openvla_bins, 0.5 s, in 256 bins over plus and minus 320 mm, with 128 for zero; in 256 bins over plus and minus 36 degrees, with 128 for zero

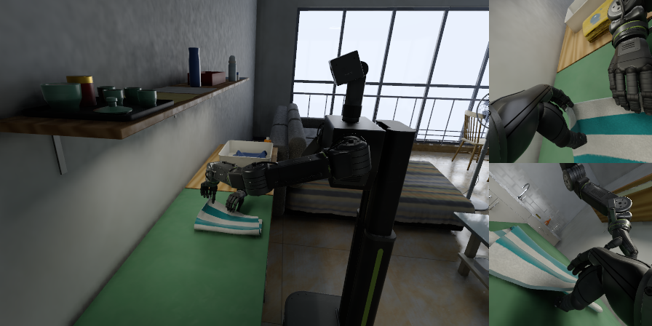R -47 237 1330, -28 92 -28, -30 -36 -88, 49, tips 13 9 105, 18 70 105, 3 70 105, -11 70 102, -23 72 92. L -156 165 1273, -8 95 29, 39 30 -87, 49, tips 13 -8 105, 18 -70 105, 4 -70 105, -11 -70 102, -23 -72 92. Base. Camera 1500, 2 -94 -35

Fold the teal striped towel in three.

139 130 124 128 128 127 154 128 128 128 128 128 128 128 128 128 128 128 128 128 128 128 128 128 128 128 128 128 154 128 128 128 128 128 128 128 128 128 128 128 128 128 128 128 128 128 128
